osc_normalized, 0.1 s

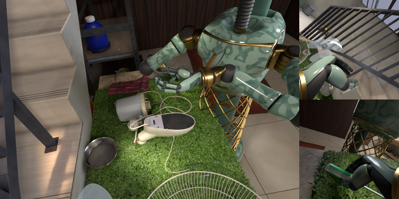R -37 -328 22, -35 6 -93, -7 99 9, 17, tips 13 21 104, 17 51 105, 4 50 106. L 388 -113 413, 17 -97 17, -97 -13 22, 25, tips 13 -21 105, 18 -58 106, 4 -58 105. Camera 730 144 740, -52 -48 -71, -60 79 -10

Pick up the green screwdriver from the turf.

[0.028, 0.016, 0.068, 0.000, 0.008, -0.054, 0.95, 0.000, -0.010, 0.000, 0.000, 0.006, 0.000, 0.000, 0.000, 0.000, 0.002, 0.005, 0.000, 0.000, 0.000, 0.000, 0.39, 0.000, 0.000, 0.000, 0.000, 0.000, 0.000, 0.000, 0.000, 0.000]
